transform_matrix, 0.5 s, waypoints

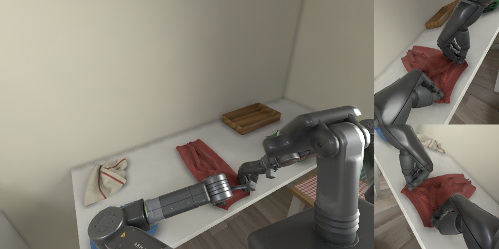R 448 -74 17, -6 8 -99, 80 60 0, 0, tips 14 43 124, 22 48 125, 4 53 125, -13 47 122, -28 49 109. L 423 46 18, -3 -10 -99, -94 33 0, 0, tips 13 -49 123, 22 -47 125, 5 -51 125, -13 -47 121, -28 -49 110. Base. Camera -38 315 675, 81 -27 -51, -34 -94 -5
right matrix: -0.601 0.797 -0.059 0.448 0.793 0.604 0.081 -0.074 0.101 0.002 -0.995 0.017; gripper: 0.000; thumb: 0.014 0.043 0.124; index: 0.022 0.048 0.125; middle: 0.004 0.053 0.125; ring: -0.013 0.047 0.122; little: -0.028 0.049 0.109
left matrix: -0.326 -0.945 -0.030 0.423 -0.940 0.327 -0.098 0.046 0.102 -0.004 -0.995 0.018; gripper: 0.000; thumb: 0.013 -0.049 0.123; index: 0.022 -0.047 0.125; middle: 0.005 -0.051 0.125; ring: -0.013 -0.047 0.121; little: -0.028 -0.049 0.110
base: 0.000 0.000 0.000

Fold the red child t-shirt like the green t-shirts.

right matrix: -0.599 0.798 -0.064 0.449 0.794 0.603 0.080 -0.075 0.103 -0.003 -0.995 0.031; thumb: 0.020 0.077 0.104; index: 0.018 0.029 0.114; middle: 0.005 0.043 0.120
left matrix: -0.325 -0.945 -0.033 0.425 -0.940 0.327 -0.098 0.046 0.103 -0.001 -0.995 0.032; gripper: 0.001; thumb: 0.020 -0.082 0.105; index: 0.019 -0.028 0.115; middle: 0.005 -0.041 0.120
base: 0.000 0.000 0.001
